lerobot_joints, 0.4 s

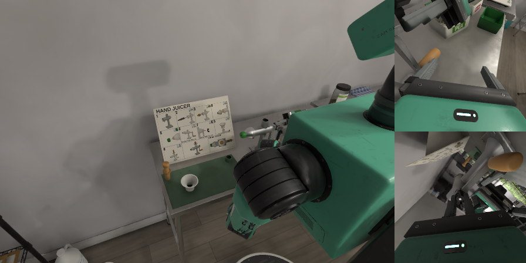R joints 46 57 -74 80 -9 69 14, 561 -251 146, 0 100 0, -64 0 -77, 19. L joints 16 -7 -49 89 -149 50 -28, 481 -266 49, 27 -81 -52, -95 -31 -1, 110. Torso joints 768. Base. Camera -125 473 796, 74 -29 -60, -37 -93 -1
{"right_j1.pos": 46.5, "right_j2.pos": 56.8, "right_j3.pos": -73.6, "right_j4.pos": 79.6, "right_j5.pos": -9.4, "right_j6.pos": 68.7, "right_j7.pos": 13.5, "right_grip.pos": 17, "left_j1.pos": 15.6, "left_j2.pos": -7.5, "left_j3.pos": -48.6, "left_j4.pos": 88.7, "left_j5.pos": -149.3, "left_j6.pos": 50.0, "left_j7.pos": -27.7, "left_grip.pos": 100, "t1.pos": 767.7, "forward.pos": 0.0, "left.pos": 0.0, "turn_left.pos": 0.0}

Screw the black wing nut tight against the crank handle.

{"right_j1.pos": 47.6, "right_j2.pos": 57.0, "right_j3.pos": -75.4, "right_j4.pos": 79.3, "right_j5.pos": -8.6, "right_j6.pos": 69.0, "right_j7.pos": 15.0, "right_grip.pos": 7, "left_j1.pos": 15.6, "left_j2.pos": -7.5, "left_j3.pos": -48.6, "left_j4.pos": 88.5, "left_j5.pos": -149.4, "left_j6.pos": 50.0, "left_j7.pos": -27.8, "left_grip.pos": 100, "t1.pos": 768.1, "forward.pos": 0.0, "left.pos": 0.0, "turn_left.pos": 0.0}
